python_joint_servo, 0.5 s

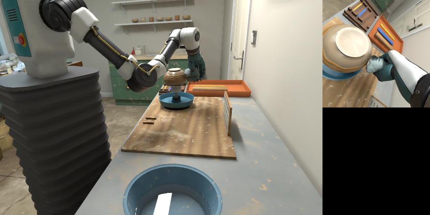R joints 25 31 98 34 -95 -20, 505 -401 163, -12 -21 -97, 92 35 -19, 0, tips 17 46 121, 22 59 125, 4 55 125, -13 51 122, -28 54 109. Torso joints 449. Base. Camera -405 -891 412, 73 58 -36, 60 -80 -5
arm.servo_j([0.444, 0.542, 1.705, 0.585, -1.650, -0.346])
arm.gripper.move(0.000)
arm.move_thumb(0.017, 0.046, 0.121)
arm.move_index(0.022, 0.059, 0.125)
arm.move_middle(0.004, 0.055, 0.125)
arm.move_ring(-0.013, 0.051, 0.122)
arm.move_little(-0.028, 0.054, 0.109)
torso.move(0.449)
base.move(0.000, 0.000, 0.000)

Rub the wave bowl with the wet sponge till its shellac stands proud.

arm.servo_j([0.336, 0.580, 1.872, 0.518, -1.680, -0.166])
arm.move_thumb(0.018, 0.067, 0.111)
arm.move_index(0.020, 0.041, 0.118)
arm.move_middle(0.004, 0.048, 0.121)
base.move(-0.001, 0.000, 0.001)
